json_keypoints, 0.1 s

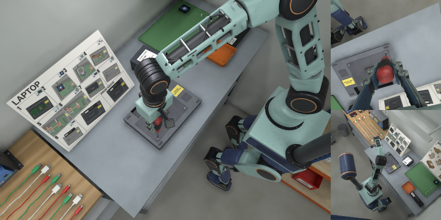R 380 360 193, 0 0 -100, 11 99 0, 31. Base. Camera 179 574 884, 27 -36 -89, -79 -61 0
{"arm": {"points": [379.7, 359.9, 313.1, 377.2, 334.1, 193.2, 382.9, 385.0, 193.0]}, "base": [0.0, 0.0, 0.000]}

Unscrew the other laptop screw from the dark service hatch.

{"arm": {"points": [380.2, 360.2, 318.8, 378.1, 349.9, 198.8, 382.9, 369.8, 198.8]}, "base": [0.0, 0.2, 0.000]}
